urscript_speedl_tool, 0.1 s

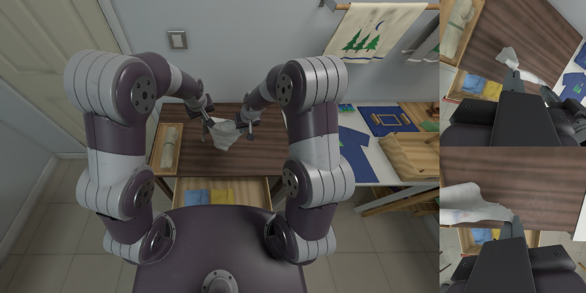R 103 611 481, -6 97 25, 98 0 21, 6. L -62 534 488, 10 93 36, 93 -22 29, 2. Base. Head 0 57. Camera 1633, 0 84 54, 100 0 0

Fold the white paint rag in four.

speedl(in_tool([0.000, 0.000, 0.000, 0.00, 0.00, 0.00]), a=5) # right
rq_move(254) # right
speedl(in_tool([0.000, 0.000, 0.000, 0.00, 0.00, 0.00]), a=5) # left
rq_move(255) # left
set_base([0.000, 0.000, 0.00])
set_head([0.00, 0.00])
